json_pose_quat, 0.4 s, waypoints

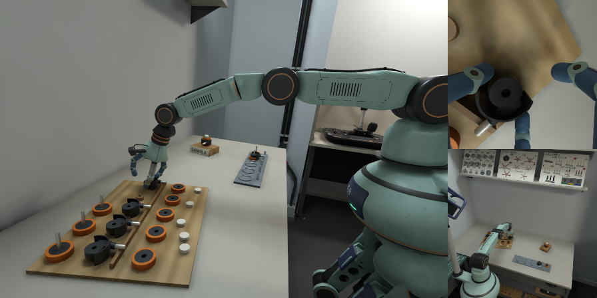R 771 82 43, 34 4 -94, 57 -80 17, 66, tips 0 -41 146, 36 21 146, -35 20 146. Base. Camera 340 711 391, 23 -93 -29, -96 -26 9
{"arm": {"position": [0.771, 0.082, 0.043], "rotation": [0.034, 0.934, 0.312, 0.168], "gripper": 0.066, "thumb": [0.000, -0.041, 0.146], "index": [0.036, 0.021, 0.146], "middle": [-0.035, 0.020, 0.146]}, "base": [0.000, 0.000, 0.000]}

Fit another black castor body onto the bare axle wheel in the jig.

{"arm": {"position": [0.771, 0.082, 0.044], "rotation": [0.034, 0.934, 0.312, 0.169], "gripper": 0.057, "thumb": [0.000, -0.037, 0.146], "index": [0.032, 0.018, 0.146], "middle": [-0.031, 0.018, 0.147]}}
